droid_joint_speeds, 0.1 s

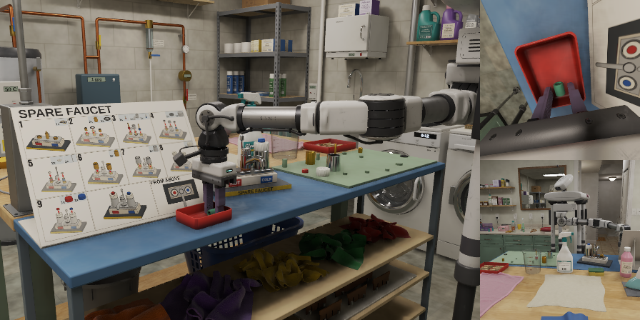R joints -97 88 91 61 91 88 117, 503 599 879, -1 0 -100, 99 15 -1, 30. Torso joints 650. Base. Camera -339 1082 1208, 82 -54 -21, -55 -84 1

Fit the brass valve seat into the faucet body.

[0.00, 0.11, -0.06, 0.01, -0.06, 0.10, 0.00, 0.73, 0.000, 0.000, 0.000, 0.00]
